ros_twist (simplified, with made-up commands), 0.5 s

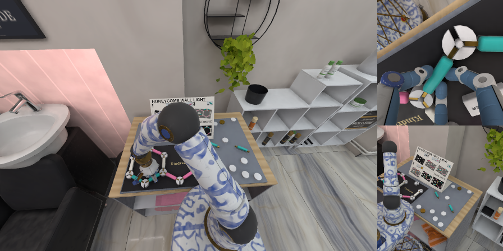R 304 322 34, -7 -4 -100, 86 50 -8, 18, tips 0 -20 147, 12 9 145, -13 10 145. Base. Head -4 47. Camera 20 146 748, 68 -5 -73, -7 -100 0

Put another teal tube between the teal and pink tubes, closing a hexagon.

twist: {linear: {x: 0.000, y: 0.001, z: -0.001}, angular: {x: 0.00, y: 0.00, z: 0.00}}
gripper: {position: 0.030}
thumb: {thumb_x: 0.000, thumb_y: -0.028, thumb_z: 0.004}
index: {index_x: 0.026, index_y: 0.018, index_z: 0.006}
middle: {middle_x: -0.028, middle_y: 0.015, middle_z: 0.007}
cmd_vel: {linear: {x: 0.000, y: 0.000}, angular: {z: 0.000}}
head: {pan: 0.00, tilt: 0.00}
